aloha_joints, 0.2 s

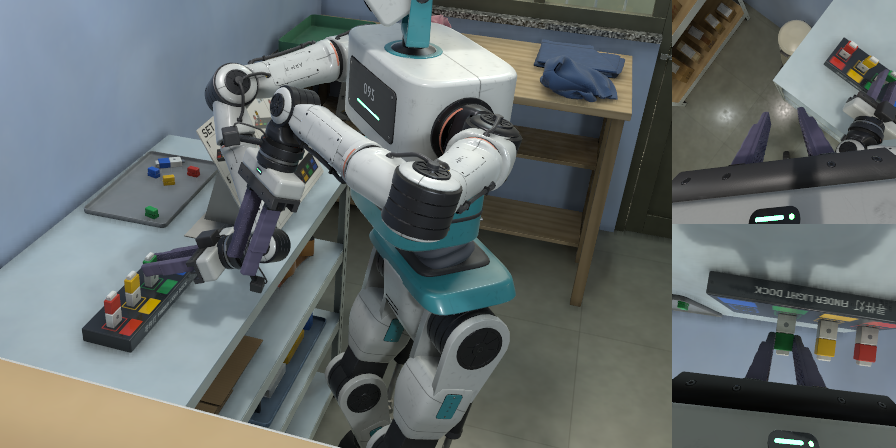R joints 88 -10 -139 88 -131 100 -27, 525 -123 78, 73 -57 -37, 61 79 0, 29. L joints 103 47 -90 127 -97 91 -93, 425 170 252, 34 4 -94, 12 -99 0, 46. Torso joints 384. Base. Camera 708 1246 962, -33 -80 -50, -93 35 4
[1.805, 0.813, -1.577, 2.220, -1.687, 1.585, -1.617, 0.36, 1.527, -0.173, -2.423, 1.542, -2.284, 1.750, -0.468, 0.22, 0.384, 0.000, 0.000, 0.000]

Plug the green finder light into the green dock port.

[1.805, 0.813, -1.578, 2.220, -1.688, 1.585, -1.616, 0.36, 1.528, -0.172, -2.421, 1.542, -2.281, 1.747, -0.472, 0.39, 0.384, 0.000, 0.000, 0.000]
